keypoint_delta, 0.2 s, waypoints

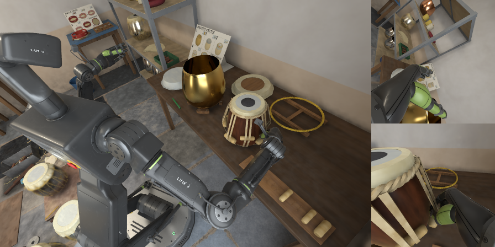R 245 706 491, -29 80 53, 88 1 47, 0, tips 16 50 120, 18 60 123, 6 44 68, -10 40 61, -21 40 55. L -383 331 847, 96 -11 27, 25 -18 -95, 96, tips 15 12 123, 21 -106 124, 4 -106 125, -13 -107 122, -28 -104 102. Base. Camera 821, -13 74 66, 98 17 0

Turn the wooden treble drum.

R469498480514496513516496508t504522488i503476489m500500497r500500498l500500499 L499500498500499501500499501 B500500499
